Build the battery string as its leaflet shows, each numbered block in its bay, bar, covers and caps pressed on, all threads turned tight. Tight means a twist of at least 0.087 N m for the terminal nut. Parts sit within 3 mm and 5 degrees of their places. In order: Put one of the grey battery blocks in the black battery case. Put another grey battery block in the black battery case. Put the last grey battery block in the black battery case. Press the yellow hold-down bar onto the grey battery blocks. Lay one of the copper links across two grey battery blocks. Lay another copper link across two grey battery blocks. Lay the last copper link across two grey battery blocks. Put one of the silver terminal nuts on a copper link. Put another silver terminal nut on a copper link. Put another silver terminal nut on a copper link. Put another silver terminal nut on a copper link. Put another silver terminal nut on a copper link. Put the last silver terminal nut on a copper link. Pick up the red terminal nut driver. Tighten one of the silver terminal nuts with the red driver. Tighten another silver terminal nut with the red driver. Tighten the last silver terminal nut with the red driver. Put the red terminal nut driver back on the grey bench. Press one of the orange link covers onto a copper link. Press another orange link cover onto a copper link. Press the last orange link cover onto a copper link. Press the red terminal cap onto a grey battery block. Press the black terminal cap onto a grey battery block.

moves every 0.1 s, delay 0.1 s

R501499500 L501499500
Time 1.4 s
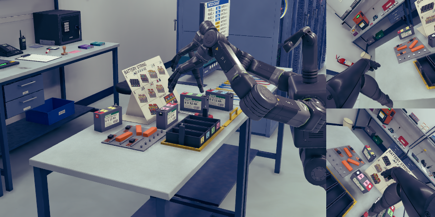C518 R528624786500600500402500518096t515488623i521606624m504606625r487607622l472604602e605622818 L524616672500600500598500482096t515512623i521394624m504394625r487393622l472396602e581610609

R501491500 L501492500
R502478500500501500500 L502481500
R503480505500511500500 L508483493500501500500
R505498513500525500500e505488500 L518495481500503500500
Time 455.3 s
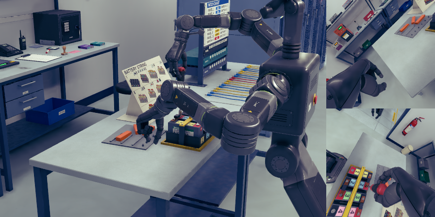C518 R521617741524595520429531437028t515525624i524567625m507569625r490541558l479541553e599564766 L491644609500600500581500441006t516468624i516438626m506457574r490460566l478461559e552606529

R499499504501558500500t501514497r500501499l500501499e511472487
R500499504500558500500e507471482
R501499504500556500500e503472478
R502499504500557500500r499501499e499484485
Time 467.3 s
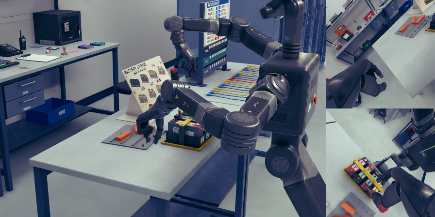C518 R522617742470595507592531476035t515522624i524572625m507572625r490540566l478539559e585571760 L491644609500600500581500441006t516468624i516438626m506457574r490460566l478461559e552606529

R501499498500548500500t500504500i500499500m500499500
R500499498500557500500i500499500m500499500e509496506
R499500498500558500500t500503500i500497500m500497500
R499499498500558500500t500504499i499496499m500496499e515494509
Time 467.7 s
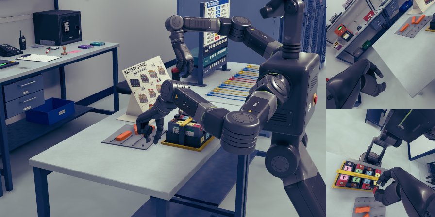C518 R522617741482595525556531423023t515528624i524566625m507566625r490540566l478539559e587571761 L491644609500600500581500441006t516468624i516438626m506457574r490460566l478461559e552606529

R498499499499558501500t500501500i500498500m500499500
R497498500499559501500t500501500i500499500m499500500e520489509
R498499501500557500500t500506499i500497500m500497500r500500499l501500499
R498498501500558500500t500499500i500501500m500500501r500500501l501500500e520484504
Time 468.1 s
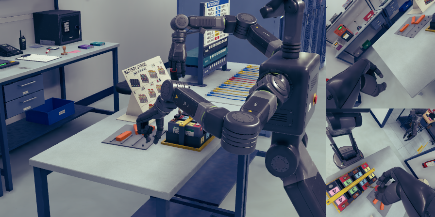C518 R522617741507595530480531407017t515531624i524563625m506564625r490540566l478539559e594568765 L491644609500600500581500441006t516468624i516438626m506457574r490460566l478461559e552606529

R498499501500558501500t500505499i500498500m500498500r500500499
R498499503500558501500t501509498i499495499m500496499r500500497l500500498e518478497
R498500503499558501500t501513496i499493498m500494497
R499499503499557500500t500496501i500501500m500501500r500500502l500500501e511473487
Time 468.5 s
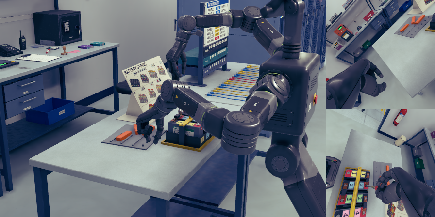C518 R521617741527595515417531454005t516539623i523558625m506560624r490540564l479539558e601560765 L491644609500600500581500441006t516468624i516438626m506457574r490460566l478461559e552606529

R500499504500557500500i501504501r500500502l500500502
R500499504500557500500t499490503r500500502e503471477
R501499504500557500500m500501501r500500501e499483484
R502499504500557500500e495500497
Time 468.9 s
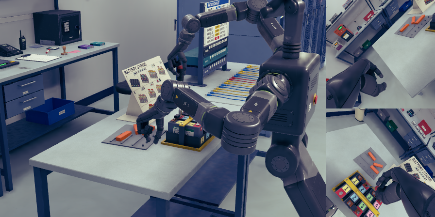C518 R521617741530595490410531529013t515533624i524561625m506561625r490540565l478539559e604549758 L491644609500600500581500441006t516468624i516438626m506457574r490460566l478461559e552606529

R503500505500558500500e490515507
R503500505500559500500e486516505
R503500504500559500500r500501500e484507495
R504499502500558500500e483503491
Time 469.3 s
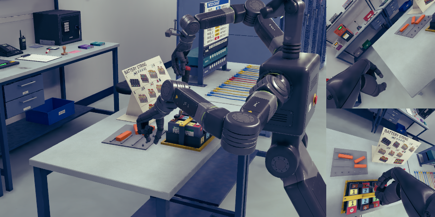C518 R521617742512595472461531587014t515532624i524561625m506561625r490540566l478539559e601552759 L491644609500600500581500441006t516468624i516438626m506457574r490460566l478461559e552606529

R505499501500559499500e483500488
R505500501499558499500e483498485
R505500500500558500500e484497484
R505500500500558500500e486498485
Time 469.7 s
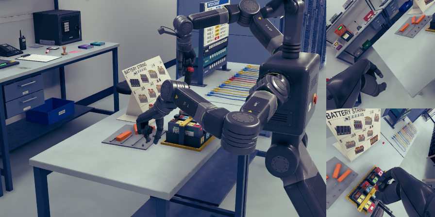C518 R521617742487595471539531586014t515532624i524561625m506561625r490541566l478539559e594552754 L491644609500600500581500441006t516468624i516438626m506457574r490460566l478461559e552606529

R505499499500555500500e487500488
R503499499500537500500e492501493
R502499500500515500500
hold
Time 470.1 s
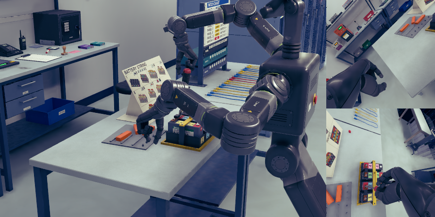C518 R522617742473595485583531546014t515532624i524561625m506561625r490541566l478539559e590552750 L491644609500600500581500441006t516468624i516438626m506457574r490460566l478461559e552606529

hold
hold
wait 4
Rt500499500i500502500m500502500
Rt500493500i500508500m500507500
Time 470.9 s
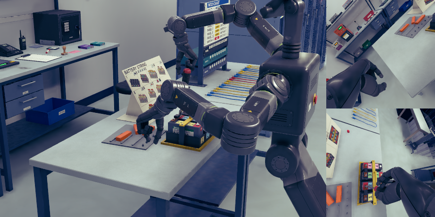C518 R522617742473595485583531545014t515532624i524561625m506561625r490541566l478539559e589552749 L491644609500600500581500441006t516468624i516438626m506457574r490460566l478461559e552606529

Rt500487500i500513500m500513500
Rt500483500i500516500m500516500
Rt500483500i500516500m500516500
hold
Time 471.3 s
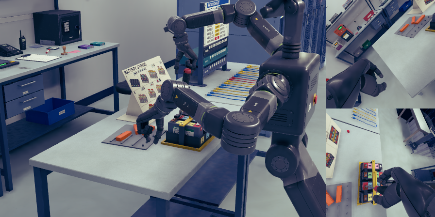C518 R522617742473595485583531546044t515518625i524576625m506576625r490541566l478539559e589552749 L491644609500600500581500441006t516468624i516438626m506457574r490460566l478461559e552606529

hold
Rm500502500
hold
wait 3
R505500497
